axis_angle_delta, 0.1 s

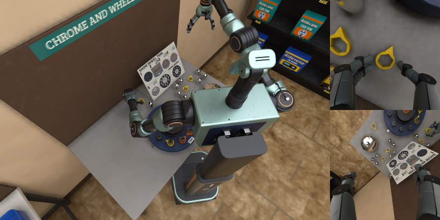R 623 -8 594, 0 0 -100, 0 100 0, 126, tips 0 -75 146, 12 74 147, -12 74 147. L 446 467 32, 0 0 -100, -98 18 0, 52, tips 0 35 146, 12 -34 146, -12 -34 146. Base. Camera -301 327 1292, 50 -7 -87, -13 -99 0

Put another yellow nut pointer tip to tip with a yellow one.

right position: 0.0 0.0 0.0; index: 0.0 0.0 0.0; middle: 0.0 0.0 0.0
left position: 0.0 0.0 -1.3; rotation: 0.33 -0.94 0.12 0.3; gripper: 5.3; thumb: 0.0 0.0 0.0; index: 0.0 0.0 0.0; middle: 0.0 0.0 0.0
base: 0.0 0.0 0.0
